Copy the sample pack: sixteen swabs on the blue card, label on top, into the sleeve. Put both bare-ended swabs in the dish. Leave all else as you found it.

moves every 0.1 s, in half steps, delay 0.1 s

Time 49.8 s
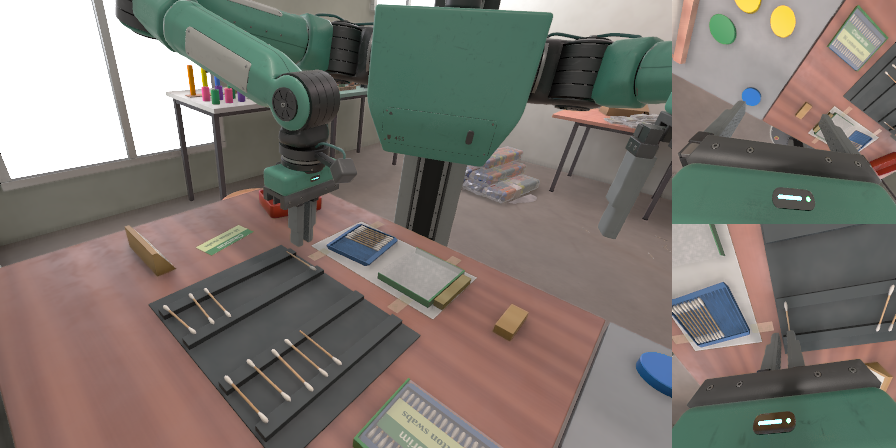C529 R489583371498600502432501427010e423501428 L579543313501600500406501535110e664503348

R425504439498506499500e495512504
R428506438498506499500e499510497
R430508439e503512492
R432512443497504501500
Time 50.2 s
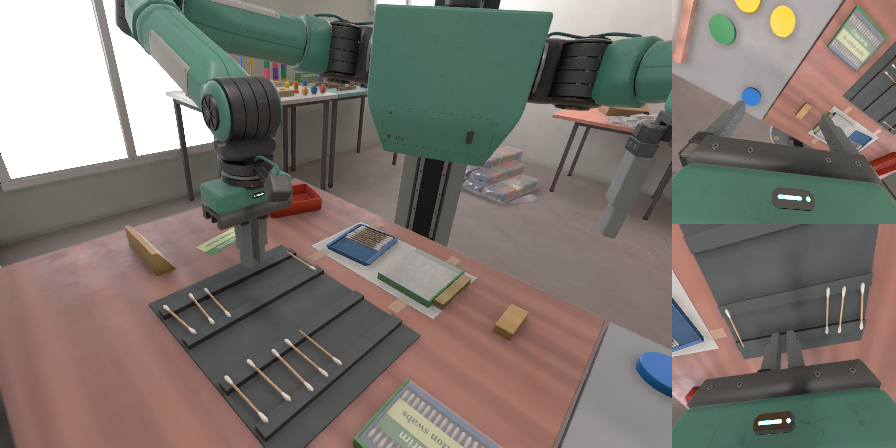C529 R473585357500600501428500430010e421503430 L579543313501600500406501535110e664503348

R444514454
R463516469
R479518484
R492518494500502500500
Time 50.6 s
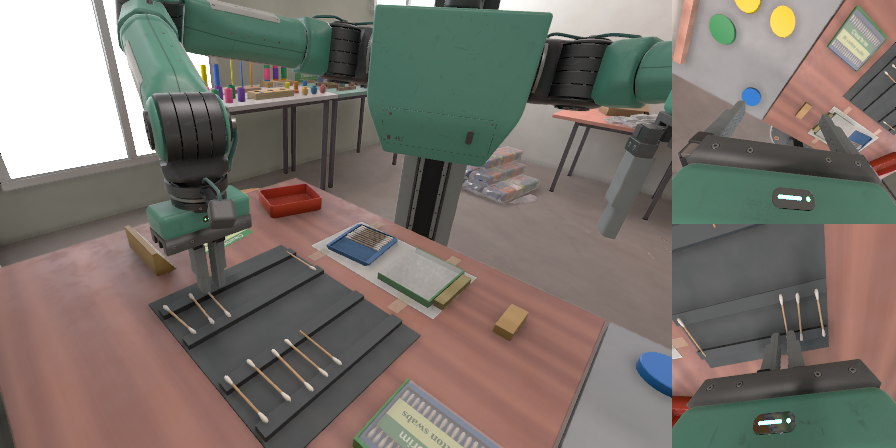C529 R462589348500600501427500431010e422506428 L579543313501600500406501535110e664503348

R500512500
hold
hold
R501498503
hold
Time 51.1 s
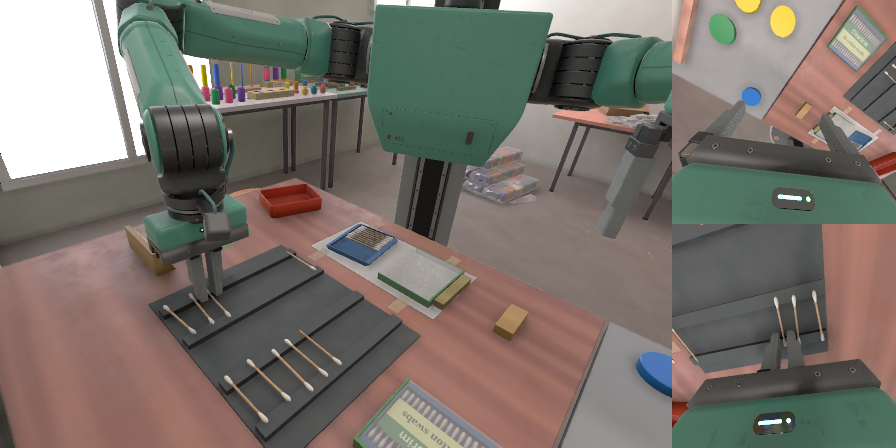C529 R462591347500600501427500432010e422508427 L579543313501600500406501535110e664503348

R501498503500500500497
hold
hold
R499498502499500502497
hold
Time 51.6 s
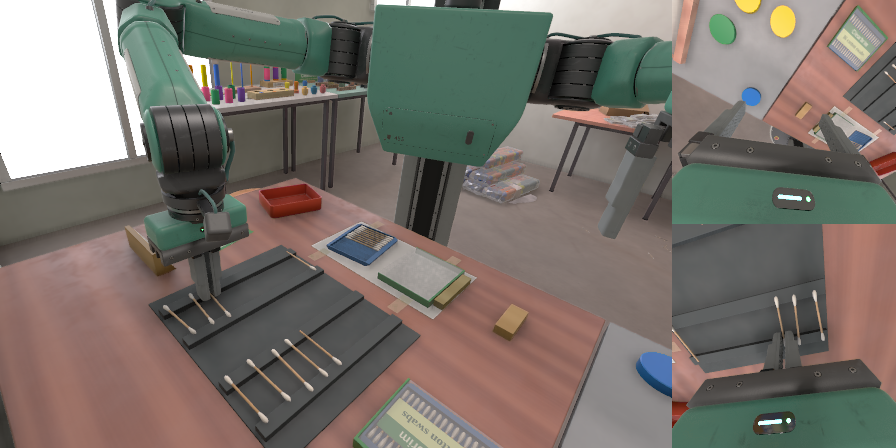C529 R462591347500600501427500432005e422508428 L579543313501600500406501535110e664503348

hold
R503490502500498500500
R507476507
R523468520500496500509
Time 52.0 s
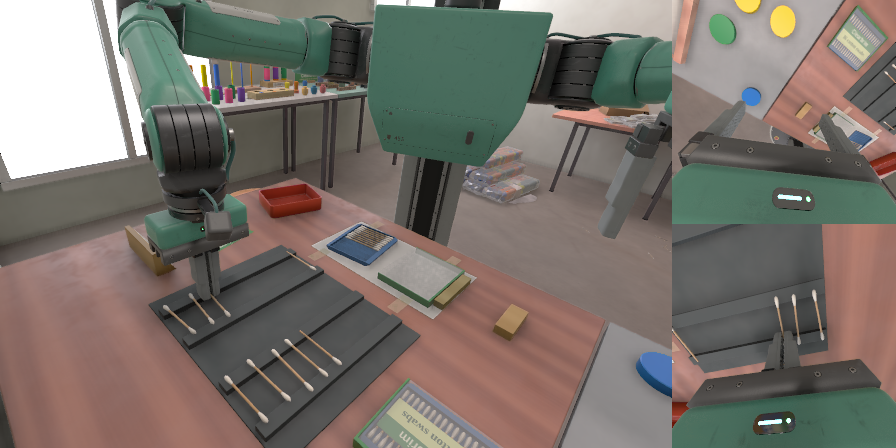C529 R462591347499600501427500431003e422508428 L579543313501600500406501535110e664503348

R547468541502492501500
R565476557503490502500e504476501
R572486562503490502500
R574492563502492501509
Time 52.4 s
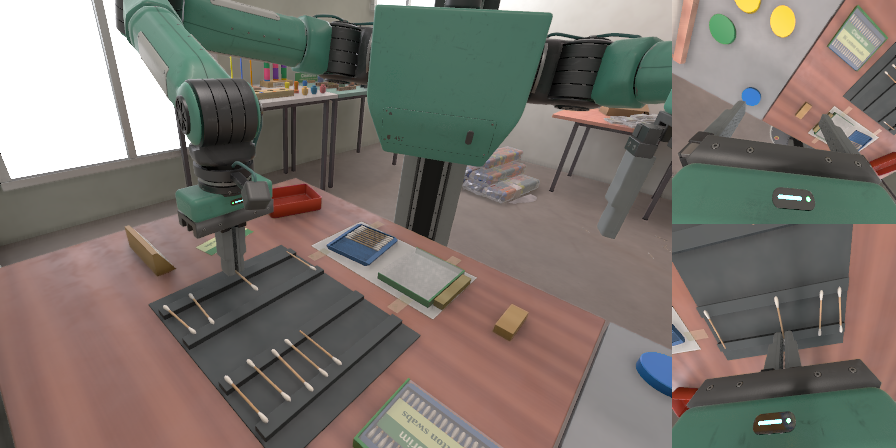C529 R471584355498600501431499428004e422503429 L579543313501600500406501535110e664503348

R574496563502492501500
R572500565502494501500
R574502566503494499500
R574504563503494499500e519492474
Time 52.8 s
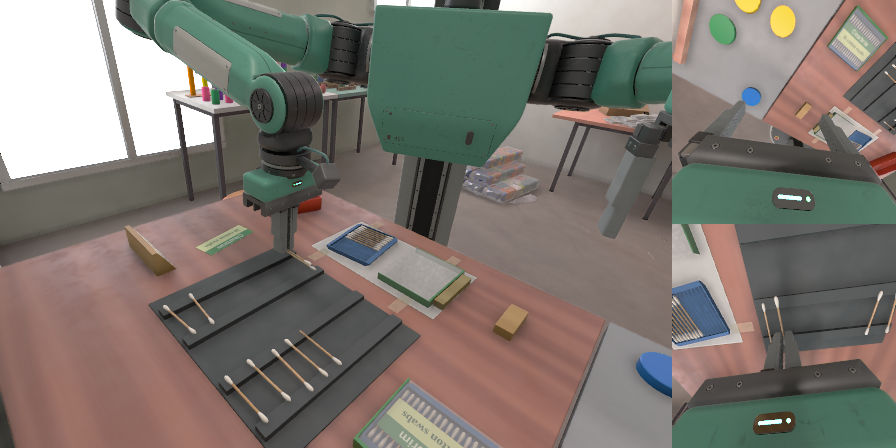C529 R487584369497600502435499424004e423501428 L579543313501600500406501535110e664503348

R574506563502496501500
R570510561502496501500
R569514560
R556516549501496498500
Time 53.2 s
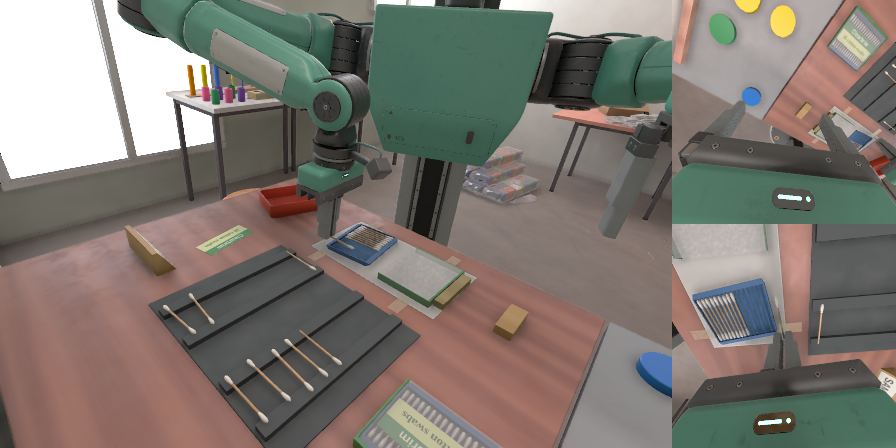C529 R503585382496600503438500421004e428500422 L579543313501600500406501535110e664503348

R536520533
R518520519
R507518507500500500500
R501512503
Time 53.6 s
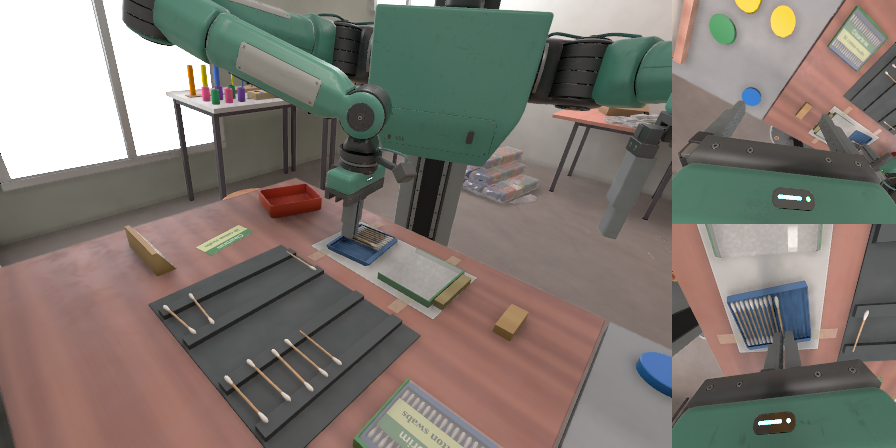C529 R512589390496600503440500420004e432502417 L579543313501600500406501535110e664503348

R499504502
hold
hold
R499498502500500500510
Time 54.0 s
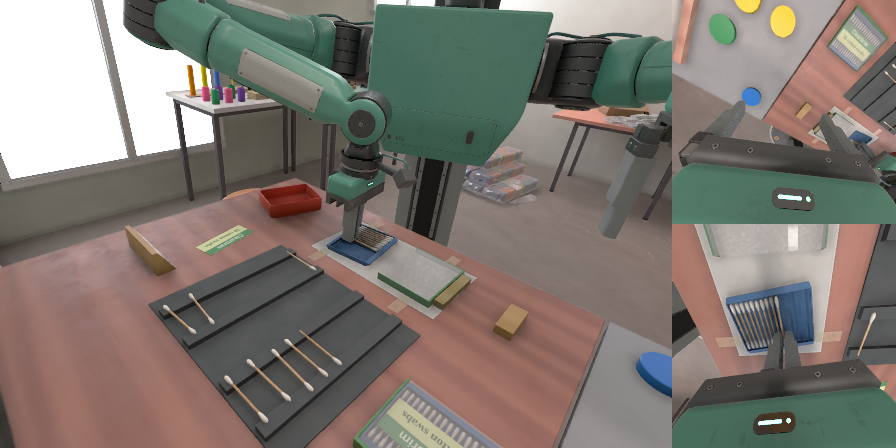C529 R512591390496600503440500420004e432503416 L579543313501600500406501535110e664503348

R499500502500500500506
hold
hold
R500490500
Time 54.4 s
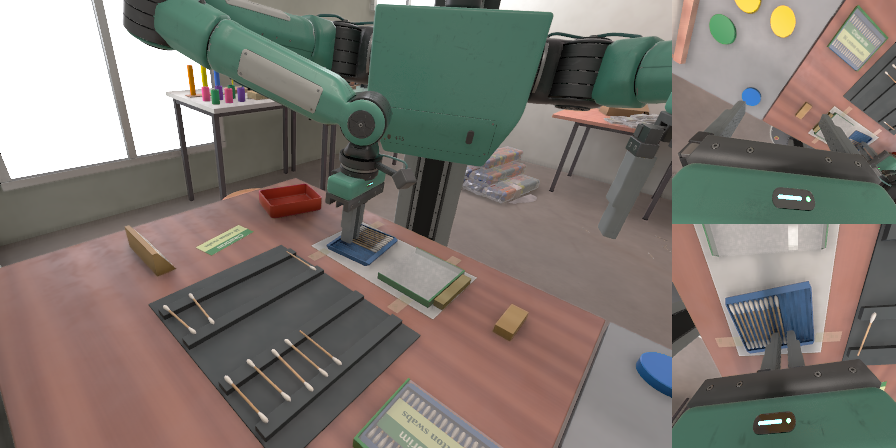C529 R512591390496600504440500420010e432503416 L579543313501600500406501535110e664503348

R499474494e499480504
R492466473498504499500
R484468444498506499500
R476476424498506499500
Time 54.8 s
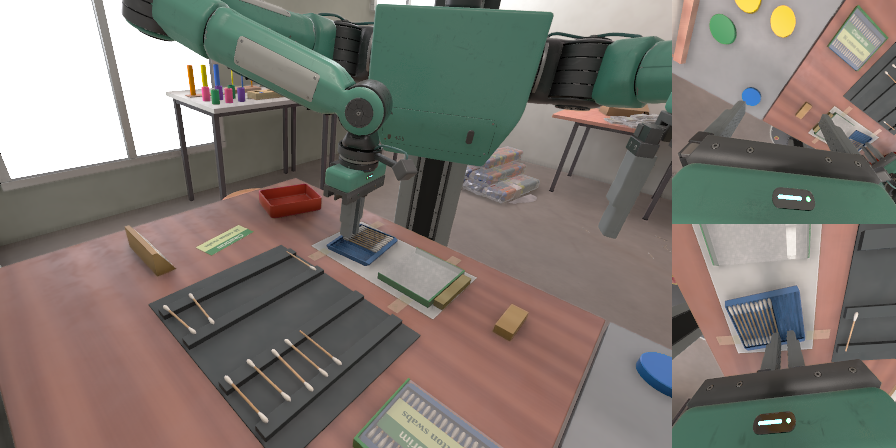C529 R511586386497600503438500421010e432500417 L579543313501600500406501535110e664503348

R472484412497506498500
R471492409497504498500e510504488
R471496409498504499500
R471498409498504499500
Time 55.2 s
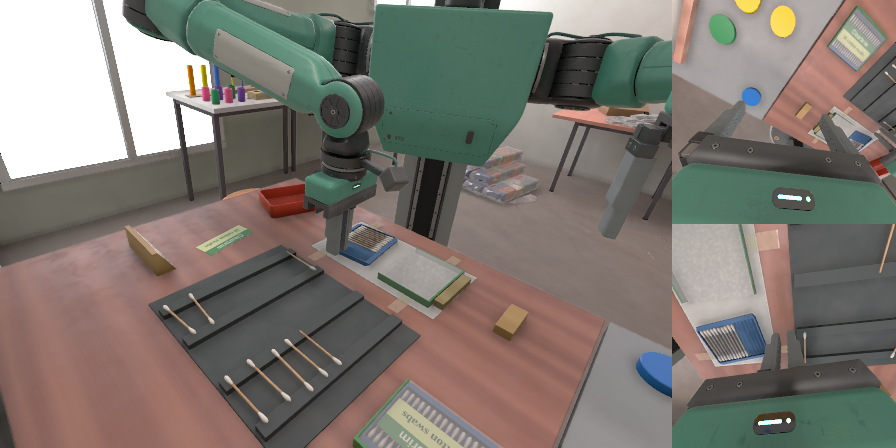C529 R505584366498600502435500424010e433500416 L579543313501600500406501535110e664503348

R471500409498504499500
R471504409498504499500
R473506410496504499500
R473508413e535516465
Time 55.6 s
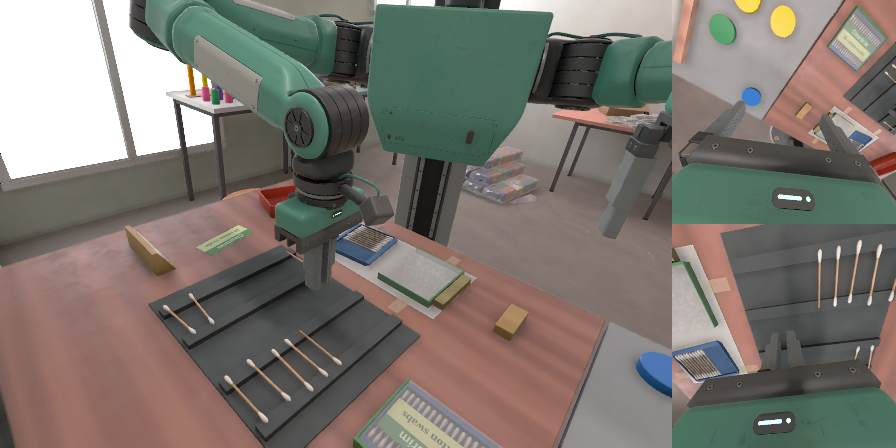C529 R498584345499600502433501426010e437504411 L579543313501600500406501535110e664503348

R474512416497502501500
R479514431
R485518454
R491518477
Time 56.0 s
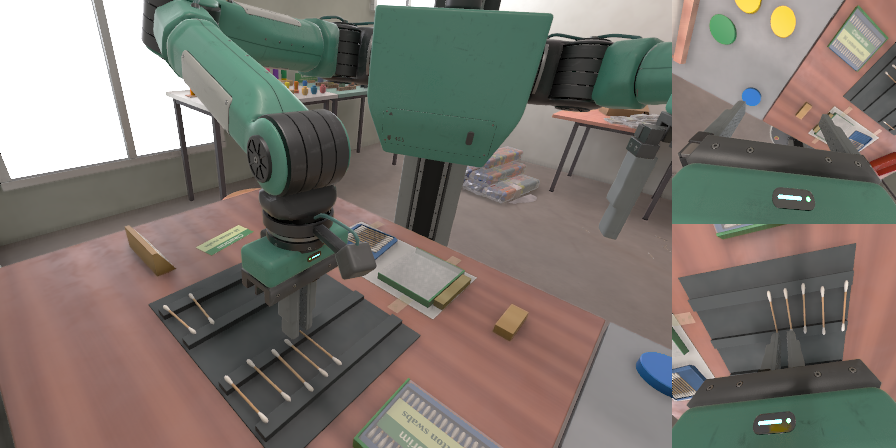C529 R493588328499600501432500427010e444508404 L579543313501600500406501535110e664503348

R497516493
R501512503
R501506503
hold
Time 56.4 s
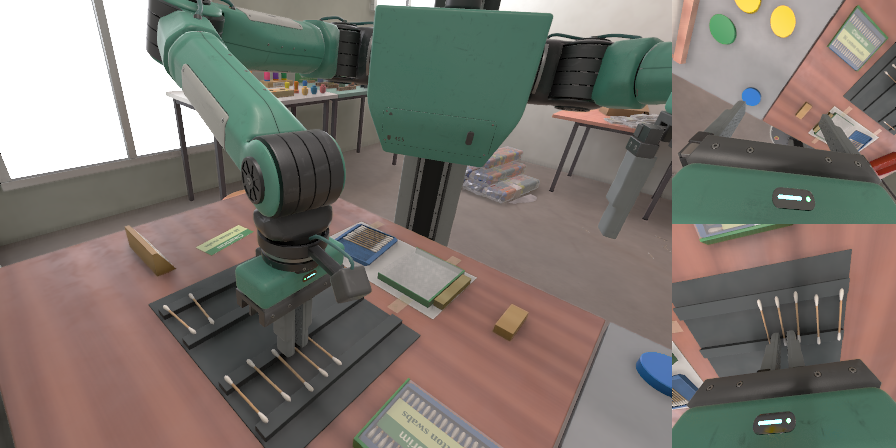C529 R493591326499600501432500427010e446511402 L579543313501600500406501535110e664503348

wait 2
R499498502498502499497
hold
R501498503500500500497
hold
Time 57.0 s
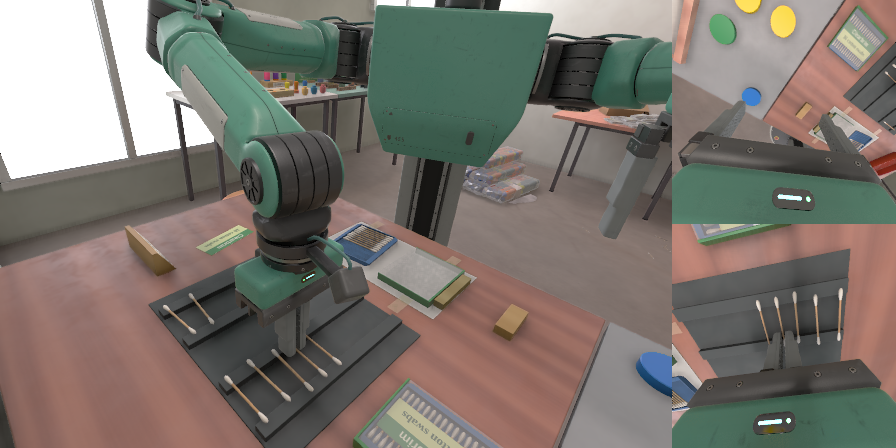C529 R493591326499600500431499428005e445511402 L579543313501600500406501535110e664503348

R501490506
R501476510500498500500
R507466529502496501500
R516468559502494501509
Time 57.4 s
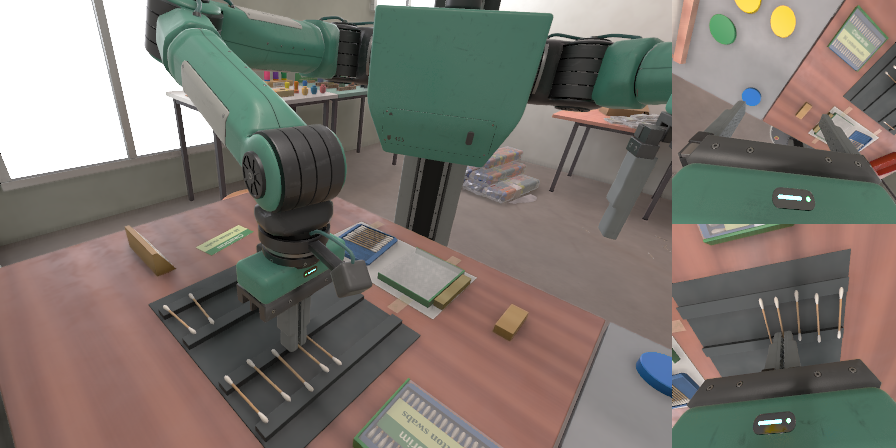C529 R493589326499600500432499427003e445509403 L579543313501600500406501535110e664503348

R523476582502492501500
R523486592503494502500
R525494593503496502500e476480525
R527498594503496502509
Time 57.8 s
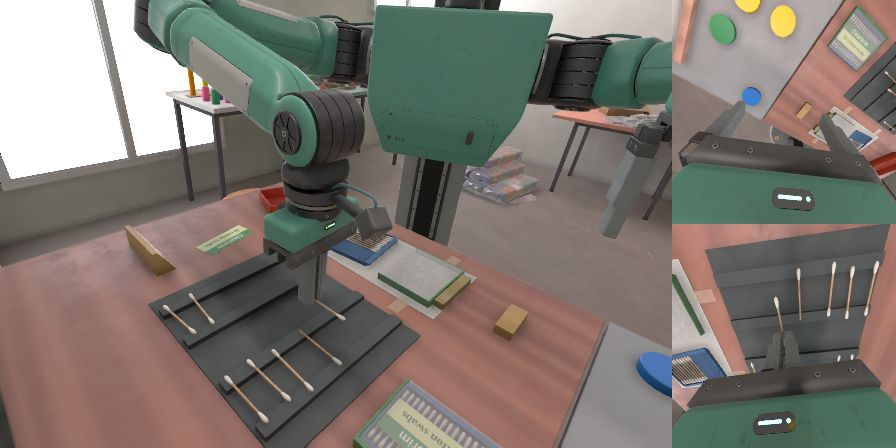C529 R498584342497600501435499424004e439504409 L579543313501600500406501535110e664503348

R527500594502494501500
R527502594503496499500
R527504594503496499500
R527506594502496501500e491492513
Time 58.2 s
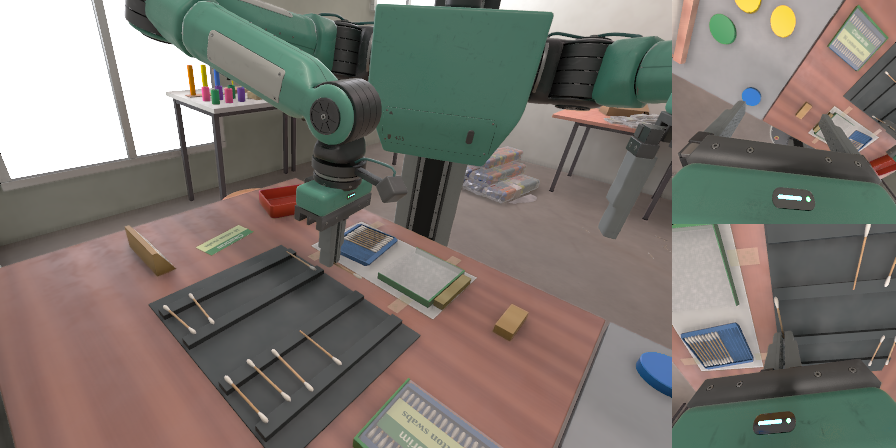C529 R504584362497600502438499421004e434501415 L579543313501600500406501535110e664503348

R524510590502498501500
R525514586502498501500
R520518571
R514520548502498501500
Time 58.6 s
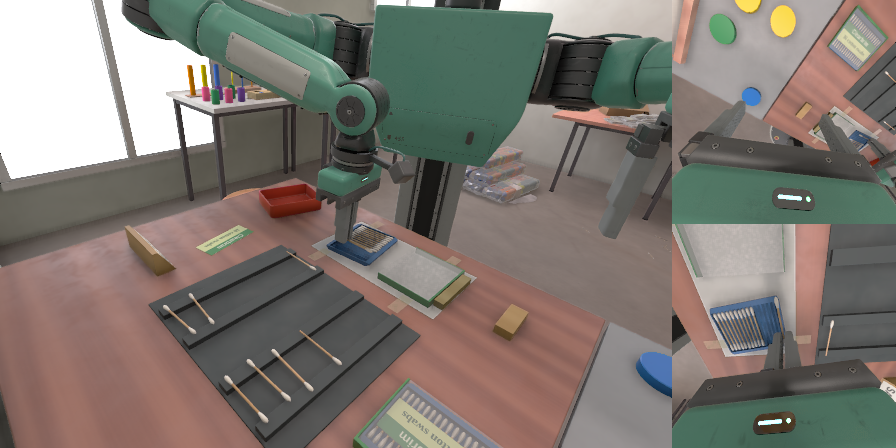C529 R509586382496600503440499420004e432500417 L579543313501600500406501535110e664503348

R507518526
R502518511
R501514503
hold
